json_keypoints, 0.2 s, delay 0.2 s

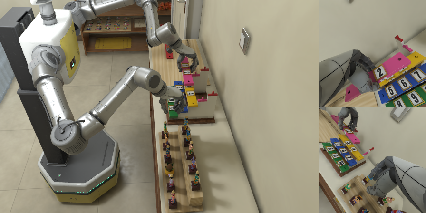R 630 -337 235, 0 0 -100, 90 44 0, 28, tips 15 29 134, 25 73 135, 7 73 135, -11 74 131. L 710 -16 214, 0 1 -100, -99 -11 0, 39, tips 14 -21 134, 25 -76 136, 7 -77 135, -11 -77 131. Base. Camera 605 -1189 1045, -2 73 -68, 100 4 1
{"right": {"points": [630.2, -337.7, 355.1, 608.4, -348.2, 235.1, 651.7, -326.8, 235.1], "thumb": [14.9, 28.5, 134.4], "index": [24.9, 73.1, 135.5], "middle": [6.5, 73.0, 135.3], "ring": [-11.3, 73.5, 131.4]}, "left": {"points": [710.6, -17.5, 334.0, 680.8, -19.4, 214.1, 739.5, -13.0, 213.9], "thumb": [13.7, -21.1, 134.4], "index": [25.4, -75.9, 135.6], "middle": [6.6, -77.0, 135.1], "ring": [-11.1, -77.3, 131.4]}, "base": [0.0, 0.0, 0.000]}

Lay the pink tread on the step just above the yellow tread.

{"right": {"points": [630.2, -338.1, 354.8, 608.4, -348.5, 234.8, 651.7, -327.1, 234.8], "thumb": [14.9, 29.0, 133.9], "index": [25.0, 73.1, 135.4], "middle": [6.6, 73.6, 135.3], "ring": [-11.3, 73.8, 131.5]}, "left": {"points": [764.8, -79.3, 323.1, 743.4, -80.9, 203.0, 787.6, -76.2, 203.3], "thumb": [14.7, -39.2, 131.2], "index": [24.2, -64.8, 132.9], "middle": [6.4, -73.0, 134.0], "ring": [-11.1, -75.0, 130.5]}, "base": [0.0, 0.1, 0.000]}
